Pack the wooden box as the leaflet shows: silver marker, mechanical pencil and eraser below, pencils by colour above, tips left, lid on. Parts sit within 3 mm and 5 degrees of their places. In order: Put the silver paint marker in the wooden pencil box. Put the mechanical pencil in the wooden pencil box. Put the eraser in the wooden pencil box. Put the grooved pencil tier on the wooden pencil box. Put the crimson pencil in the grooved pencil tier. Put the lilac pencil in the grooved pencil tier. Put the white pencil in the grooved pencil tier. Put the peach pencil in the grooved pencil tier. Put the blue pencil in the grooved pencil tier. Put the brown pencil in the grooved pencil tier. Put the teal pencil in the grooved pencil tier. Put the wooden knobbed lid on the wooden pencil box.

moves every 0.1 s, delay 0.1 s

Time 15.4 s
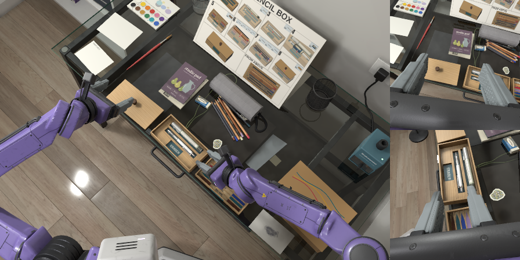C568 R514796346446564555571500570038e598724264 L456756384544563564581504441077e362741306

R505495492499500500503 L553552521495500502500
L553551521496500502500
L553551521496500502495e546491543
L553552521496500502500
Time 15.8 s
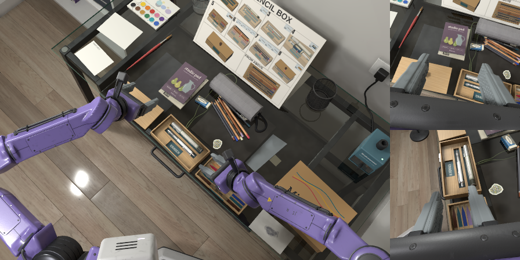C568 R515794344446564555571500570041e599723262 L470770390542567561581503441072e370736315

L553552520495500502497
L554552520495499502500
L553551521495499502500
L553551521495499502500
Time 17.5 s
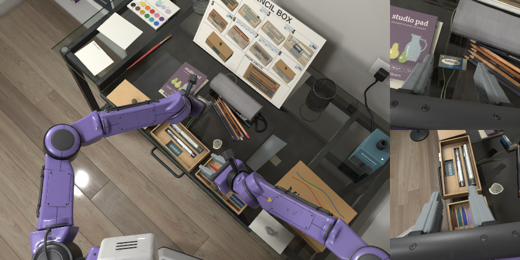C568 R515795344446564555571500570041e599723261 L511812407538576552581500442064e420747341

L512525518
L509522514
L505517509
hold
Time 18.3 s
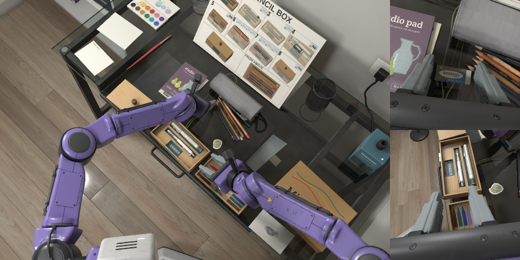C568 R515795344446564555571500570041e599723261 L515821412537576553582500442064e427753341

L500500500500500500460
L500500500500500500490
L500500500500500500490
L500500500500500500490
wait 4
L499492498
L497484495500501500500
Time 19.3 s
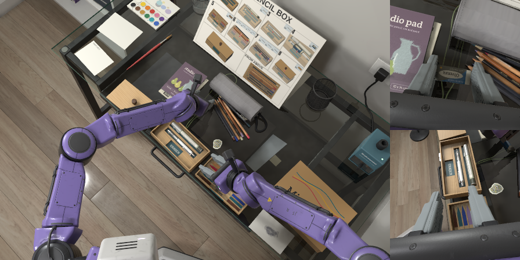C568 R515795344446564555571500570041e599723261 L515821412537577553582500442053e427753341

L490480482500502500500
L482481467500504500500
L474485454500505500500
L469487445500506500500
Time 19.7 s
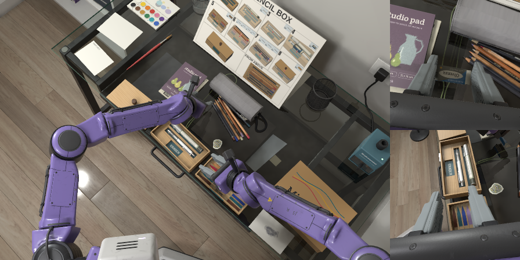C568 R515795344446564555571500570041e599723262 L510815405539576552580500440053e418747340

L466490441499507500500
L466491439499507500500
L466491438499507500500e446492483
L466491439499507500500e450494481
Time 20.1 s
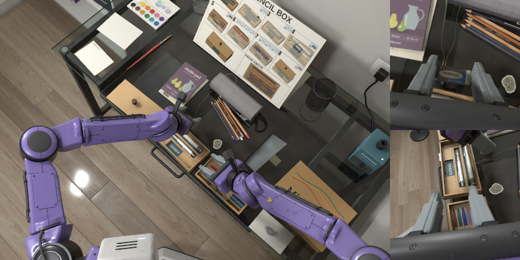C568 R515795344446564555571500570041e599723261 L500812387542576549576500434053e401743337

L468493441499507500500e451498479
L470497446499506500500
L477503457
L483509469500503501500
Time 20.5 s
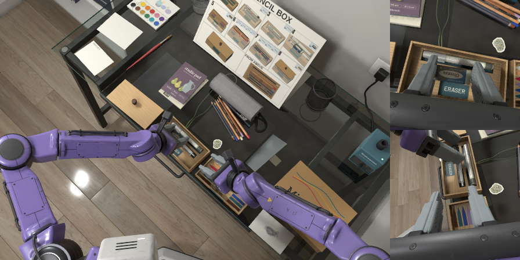C568 R515795344446564555571500570041e599723261 L491811370546576546571500430053e387743330

L491509482
hold
hold
L499501499
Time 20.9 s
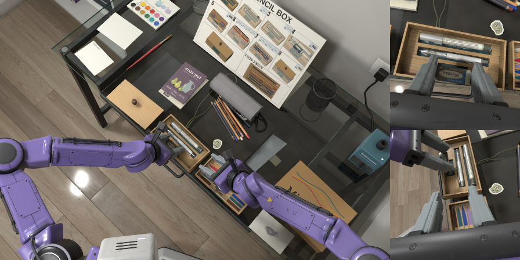C568 R515795344446564555571500570041e599723261 L489813366546576546570501429053e385744329

hold
hold
L503505503
L506511506
L506517506
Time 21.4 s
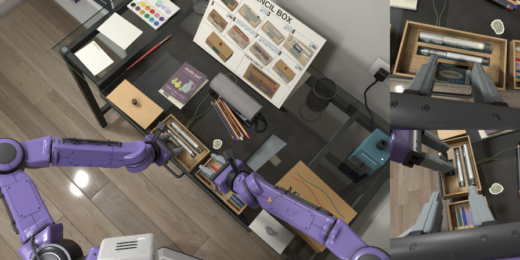C568 R515795344446564555571500570041e599723261 L489813366546576545570501429053e385744329

L505519504
L502516502
L501512500499500499510
hold
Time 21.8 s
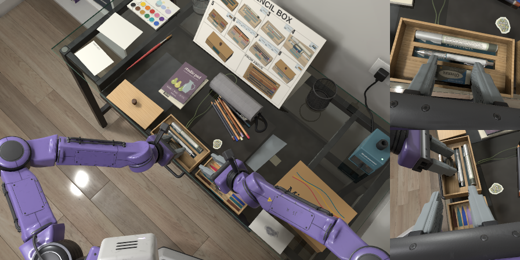C568 R515795344446564555571500570041e599723261 L490819367546577545570500429064e388746331

L500503500
hold
hold
hold
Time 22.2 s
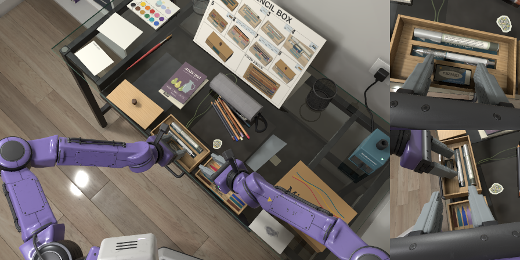C568 R515795344446564555571500570041e599723261 L490820367546577545570499429063e388747331

R503493500e498491496 L498491501
R507488499500499499495 L495481502
R520497497498499498500 L482471506
R533512494497498497495 L468465510
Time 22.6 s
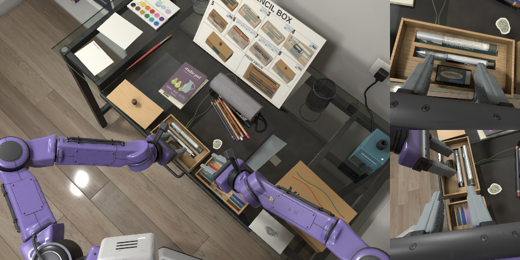C568 R517792344446565554571500570036e599721259 L489816368546576545570499429063e386745330

R546527492495498496500 L455461514
R552536491495497495497 L449460517
R552538491495497494500 L447461517
R549537491495498494500 L448463517
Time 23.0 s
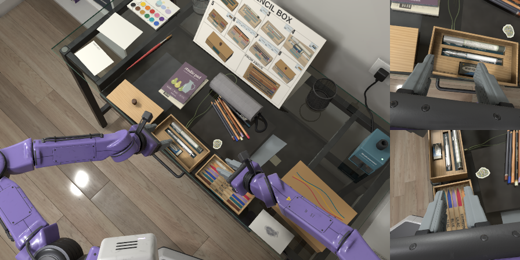C568 R531801342448570550569500572029e606730252 L474804373546576545570499429063e372742319

R541531492495498495500 L456469514500500500500
R531523494 L467477510
R519514496 L480486506
hold
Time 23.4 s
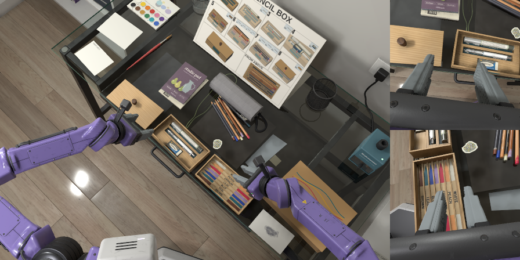C568 R542810339450574546568500573029e609736248 L463796376546576545570499429063e365744310

R504503499
L498499501
hold
hold
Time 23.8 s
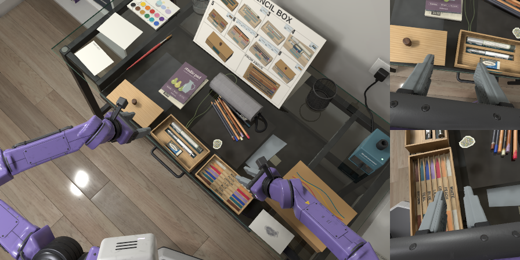C568 R543810339451574546568500573029e609737247 L462795377546576545570499429063e364744310

R497504504500500500488
R492509508
R488515512
R486518514
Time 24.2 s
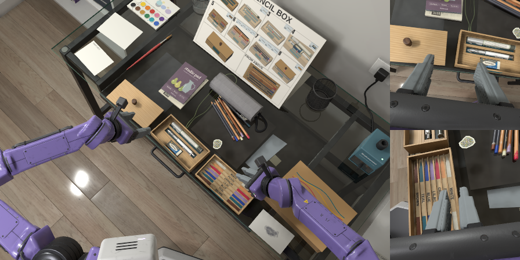C568 R542812341451574546568500573017e608736251 L462795377546576545570500429063e364744310

R487520512
R491518509
R495515505500500499500
R498511502
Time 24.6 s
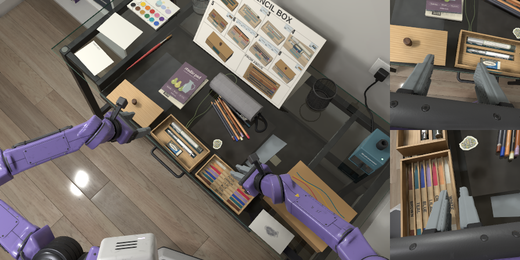C568 R538818344451574546568500573017e606737258 L462795377546576545570499429063e364744310

hold
hold
hold
R500500500500500500483
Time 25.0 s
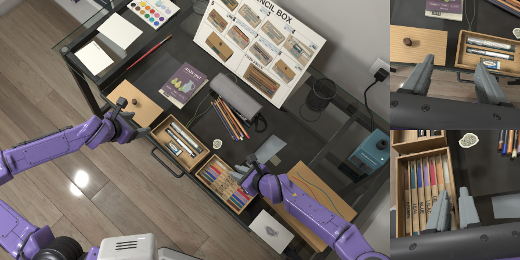C568 R538820344451574546568500573017e606737259 L462795377546576545570499429063e364744310

hold
hold
hold
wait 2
R500491500
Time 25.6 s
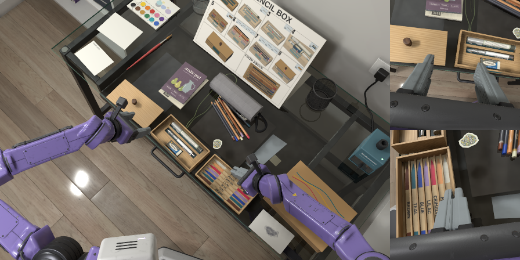C568 R538820344451574546568500573003e606737259 L462795377546576545570499429063e364744310

R498481501
R489469508
R478464516500501500500
R464469527e477476531
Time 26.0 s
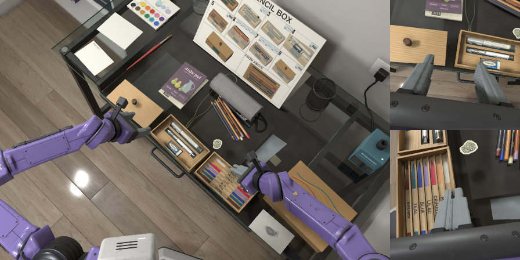C568 R536813346451574546568500573003e605734259 L462795377546576545570500429063e364744310

R453479536e467477545
R446488541500501500500
R442493543500502501500
R441495543501502501500
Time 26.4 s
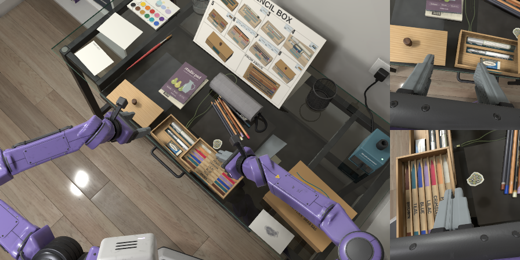C568 R521808358452575546569500572003e594728274 L462795377546576545570499429063e364744310

R441495543501502501500
R443495542501502500500
R446495540
R455496533
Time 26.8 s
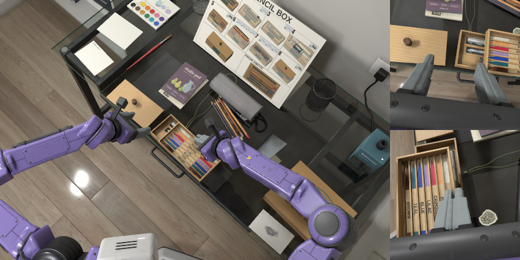C568 R504806371453575547570500571003e578728288 L462795377546576545570500429063e364744310

R466497525
R480497515501501501500
hold
R497499503
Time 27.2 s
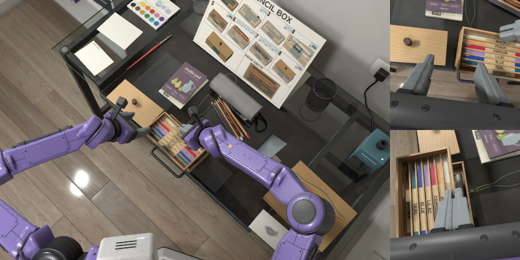C568 R495806377453575547571500570003e571730292 L462795377546576545570499429063e364744310

hold
hold
hold
R504505502
R509510504
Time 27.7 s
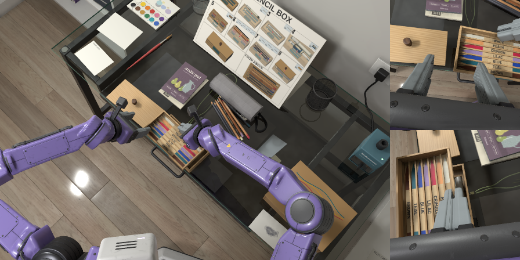C568 R495806377453574548571500570003e571731293 L462795377546576545570499429063e364744310

R513516507499500501500
R515519507 L500500500
R512518506
R508515503
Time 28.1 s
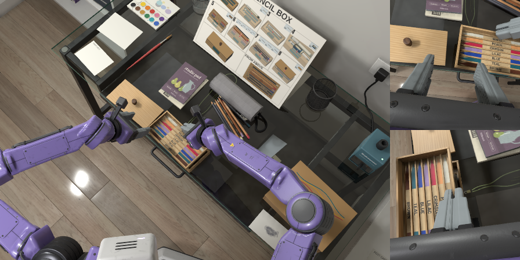C568 R498810379453574547571501570003e573736293 L462795377546576545570499429063e364744310

R505510501
R504506500
R503504500e499501501
R502504500e498499501
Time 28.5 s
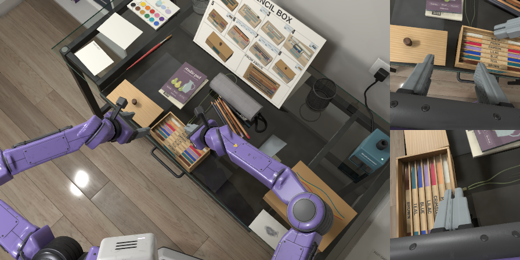C568 R500814380453574547571501570003e573738294 L462795377546576545570499429063e364744310

R500503500e498500501
Re499499500
hold
hold
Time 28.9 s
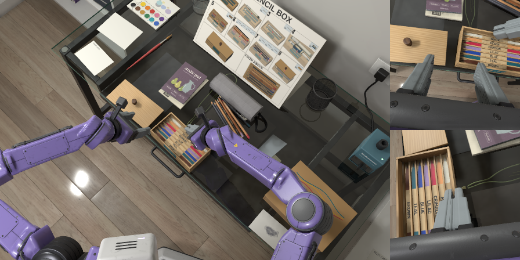C568 R500815380453574547571501570003e573738294 L462795377546576545570499429063e364744310

hold
R500501500500500500511
hold
hold
hold
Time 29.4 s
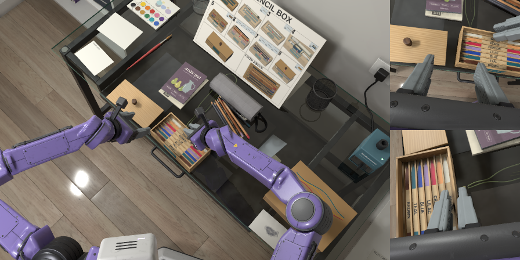C568 R500815380453574547571501570014e573738294 L462795377546576545570499429063e364744310

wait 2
R501491500
R504483499501501501503
R517479498501502501500
R533481495502504502500
R550490493503506502500
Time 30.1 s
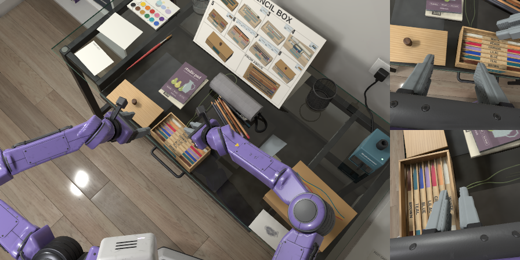C568 R502811379453574548572500569017e576735291 L462795377546576545570499429063e364744310

R561497492504507503505
R567503491504508503500
R569506491504508503500
R569507491504509503500
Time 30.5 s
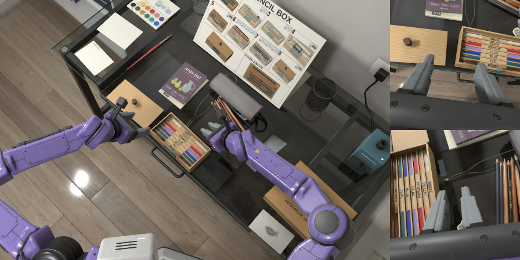C568 R521809377455570555577500564022e588735282 L462795377546576545570499429063e364744310

R569508491504509503505e535512465
R567508490503508503500e532514465
R562507491503507502500e529516465
R551505493503506502500
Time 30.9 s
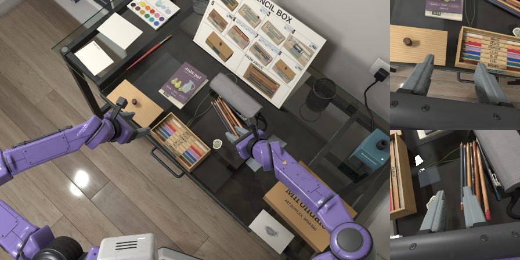C568 R542811375458566562582500557027e599739271 L462795377546576545570499429063e364744310

R539504495502505501500
R524502497
hold
hold
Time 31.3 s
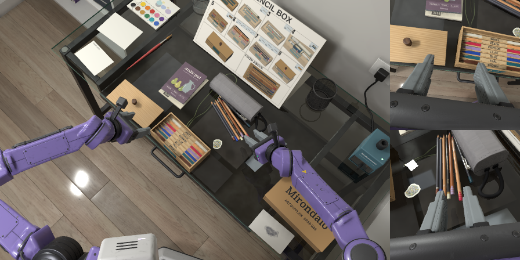C568 R553813373460565565585500553027e603743266 L462795377546576545570499429063e364744310

R501500500
hold
hold
R496507505501500500486
R493515511
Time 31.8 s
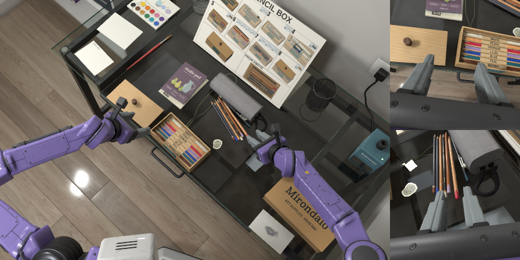C568 R554813373460565565585500552027e603743266 L462795377546576545570499429063e364744310

R490522516
R489525518
R491522514
R495516508
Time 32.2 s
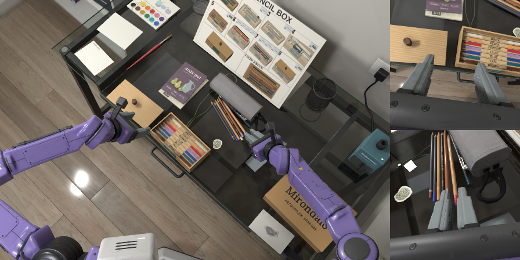C568 R551820378460564565585500552013e600747272 L462795377546576545570499429063e364744310

R498510503
R500505501500500500500
hold
R500500500500500500487
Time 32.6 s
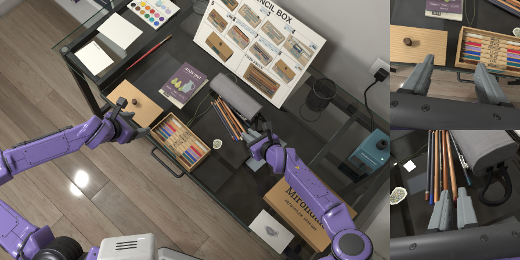C568 R550822379460564565585500552013e599749273 L462795377546576545570500429063e364744310

R500500500
hold
hold
hold
hold
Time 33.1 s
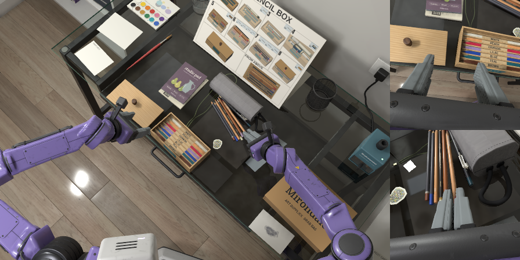C568 R550822379460564565585500552007e599749273 L462795377546576545570499429063e364744310

R502494494
R501487489
R490478484500498500500
R474472481499495500500
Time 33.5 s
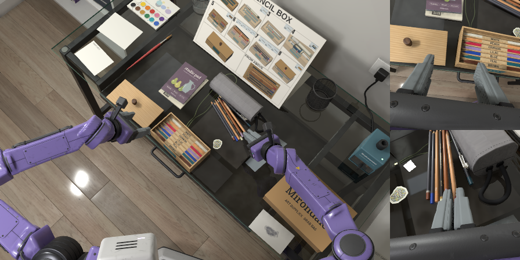C568 R551820377460564566585500552007e600746271 L462795377546576545570499429063e364744310

R455472478499492500500e492464502
R441474475499490499500e484459509
R432478472499489499500e476454514
R430480470499488499500e469452516
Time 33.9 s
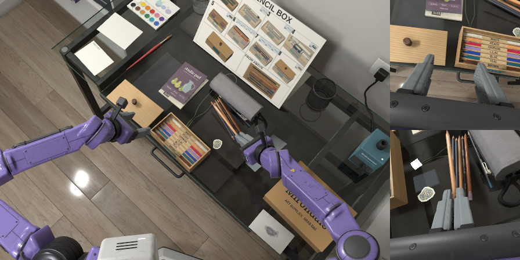C568 R540813372456564563582500558007e598738272 L462795377546576545570499429063e364744310

R430482470499488499500e462451517
R434486471499489500500e453449518
R447496476499492500500e443450519
R462505482e442458518
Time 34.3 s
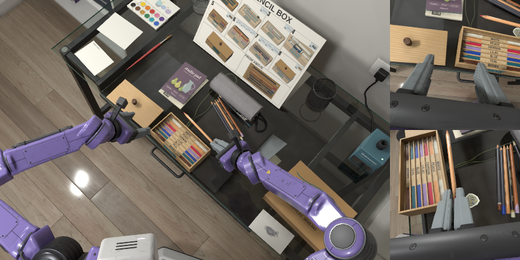C568 R516806362449565556573500568007e583718279 L462795377546576545570500429063e364744310

R479508490e456473513
Re474486507
hold
hold
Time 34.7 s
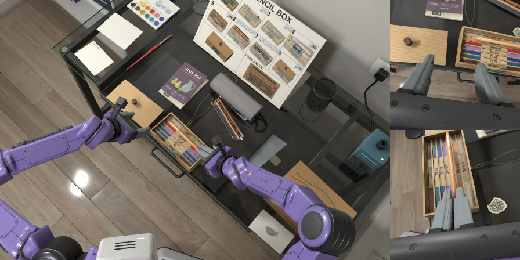C568 R509808359447565554571500570007e572712282 L462795377546576545570499429063e364744310

hold
hold
R497504503
R494509505500499499500
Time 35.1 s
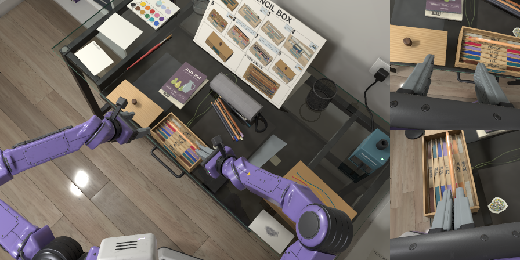C568 R509808359447566554571500570007e572712282 L462795377546576545570499429063e364744310

R494514505
R496515504
R498513502
R500510501500500500510
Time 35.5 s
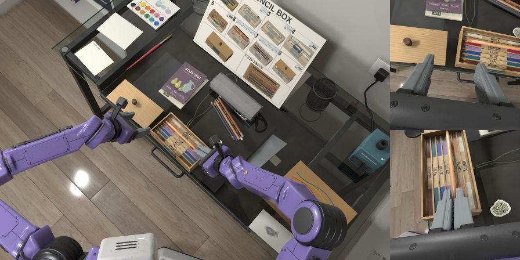C568 R507812360447566553571499571007e569714285 L462795377546576545570499429063e364744310

R500506500500500500506
hold
hold
hold
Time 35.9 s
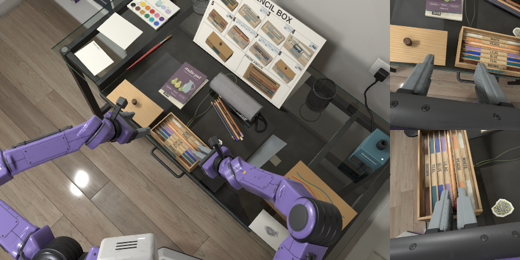C568 R507814360447566553571499571013e568714286 L462795377546576545570499429063e364744310

hold
R501491500
R504483501499501501503
R512480506498503503500
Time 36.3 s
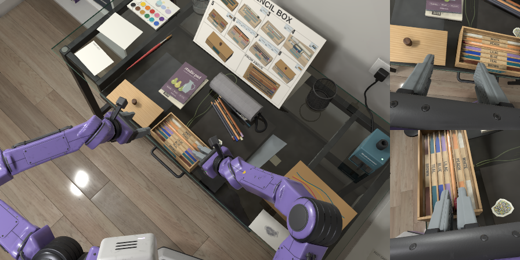C568 R508813360447566553571500571016e569714285 L462795377546576545570499429063e364744310

R525483512497506505500
R542490519496509507504
R557498524494511509500
R567504526493513511504
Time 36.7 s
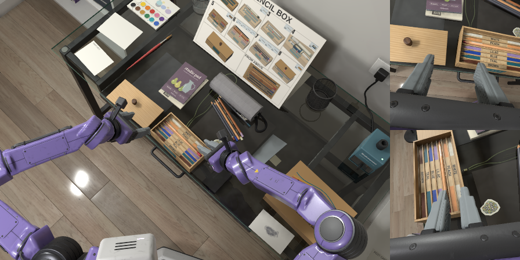C568 R516808365447565555576507565020e591730278 L462795377546576545570499429063e364744310

R570508526493513512500
R568509526493513512503
R565509526494512511500
R557508523494511510500
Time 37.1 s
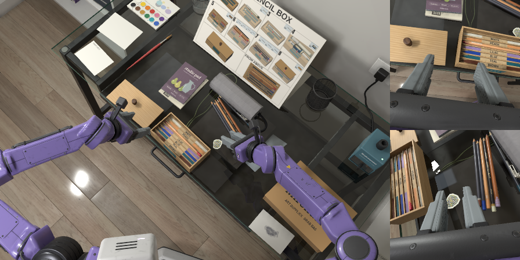C568 R537811373447563557582521553027e601748271 L462795377546576545570499429063e364744310

R545506518495509508500
R531504512497506506500
R517502507
hold
